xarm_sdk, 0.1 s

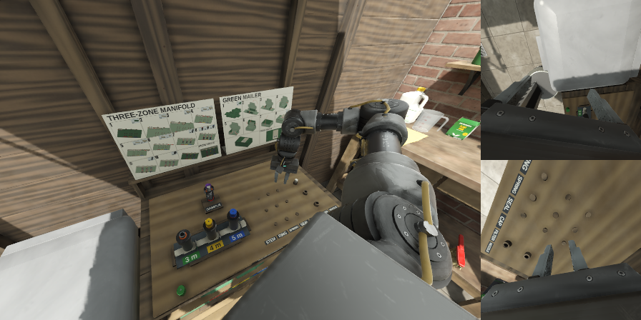R 379 -533 149, -1 1 -100, 83 56 0, 31. L 440 354 346, 0 0 -100, 80 -60 0, 110. Base. Camera 114 -56 693, 58 -51 -64, -66 -75 0
right.set_servo_cartesian([379.1, -532.7, 149.0, -179.8, -0.7, 124.2])
right.set_gripper_position(239)
left.set_servo_cartesian([440.3, 354.0, 346.1, 179.8, 0.1, 53.0])
left.set_gripper_position(850)
base.move(0.0, 0.0, 0.0)

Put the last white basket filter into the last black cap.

right.set_servo_cartesian([377.8, -583.1, 137.8, -179.7, -0.3, 124.3])
left.set_servo_cartesian([440.5, 354.3, 345.9, 179.8, 0.0, 53.0])
